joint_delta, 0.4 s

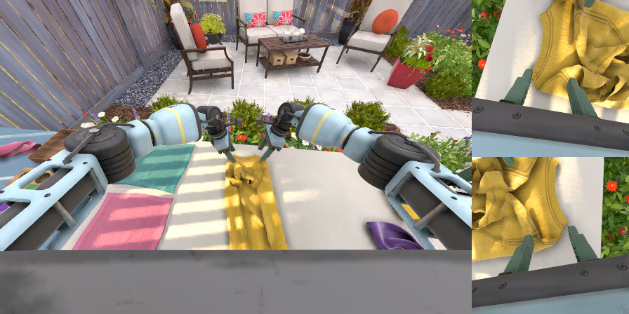R joints 93 18 -86 50 -80 72 -67, 609 -115 829, -9 37 -92, 100 7 -7, 56. L joints 97 8 -97 49 -73 63 -53, 600 13 828, -5 -38 -92, -100 -4 7, 55. Torso joints 452. Base. Head 0 52. Camera 162 0 1361, 62 0 -78, 0 -100 0

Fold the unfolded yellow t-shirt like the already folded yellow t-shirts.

R498499499499498496501500 L497501498501497495501500 B500500500 E501500
